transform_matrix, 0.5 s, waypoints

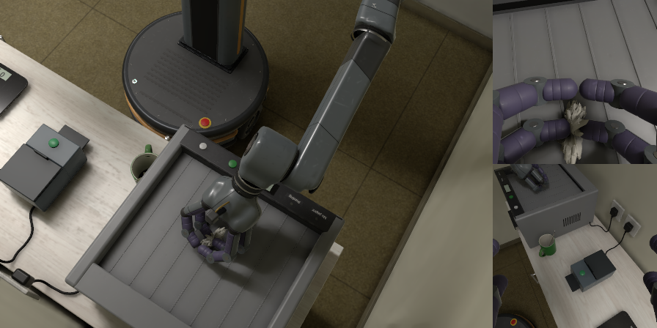R 588 -48 530, 38 69 -61, 88 -47 3, 151, tips 22 -87 176, 22 87 176, -22 87 176, -22 -87 176. L 736 534 224, 60 -13 -79, -21 -98 0, 1, tips 22 13 156, 22 -8 156, -22 -13 156, -22 12 156. Camera 935 681 1273, -35 -15 -92, -53 85 6
right matrix: 0.267 0.884 0.384 0.588 0.552 -0.467 0.691 -0.048 0.790 0.028 -0.613 0.530; gripper: 0.151; thumb: 0.022 -0.087 0.176; index: 0.022 0.087 0.176; middle: -0.022 0.087 0.176; ring: -0.022 -0.087 0.176
left matrix: 0.770 -0.209 0.603 0.736 -0.166 -0.978 -0.128 0.534 0.616 -0.001 -0.787 0.224; gripper: 0.001; thumb: 0.022 0.013 0.156; index: 0.022 -0.008 0.156; middle: -0.022 -0.013 0.156; ring: -0.022 0.012 0.156

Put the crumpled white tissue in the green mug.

right matrix: 0.267 0.884 0.384 0.588 0.553 -0.467 0.690 -0.048 0.789 0.028 -0.613 0.529
left matrix: 0.770 -0.209 0.602 0.734 -0.165 -0.978 -0.128 0.530 0.616 -0.001 -0.788 0.248; gripper: 0.000; thumb: 0.022 0.004 0.156; index: 0.022 -0.001 0.155; middle: -0.022 -0.011 0.156; ring: -0.022 0.011 0.156
